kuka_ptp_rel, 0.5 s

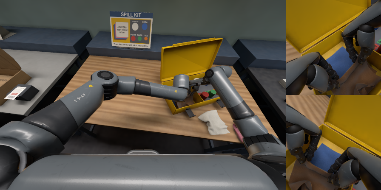R joints 13 48 -8 99 64 -84 1, 524 -341 100, -37 11 -92, 88 37 -31, 0, tips 16 37 124, 24 53 126, 6 55 124, -14 42 57. L joints 77 3 -90 76 53 -64 110, 497 -253 97, -26 -29 -92, -95 -8 30, 0, tips 16 -36 125, 24 -52 125, 6 -51 125, -14 -43 56. Torso joints 711. Base. Head 0 55. Camera 122 0 655, 57 0 -82, 0 -100 0

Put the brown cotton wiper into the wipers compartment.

R: PTP_REL {A1 1.68, A2 -2.35, A3 -2.04, A4 -4.06, A5 -2.10, A6 4.45, A7 -1.98}
R: GRIP(0.0)
L: PTP_REL {A1 -1.09, A2 -1.44, A3 -2.02, A4 -4.92, A5 -2.11, A6 2.73, A7 -1.64}
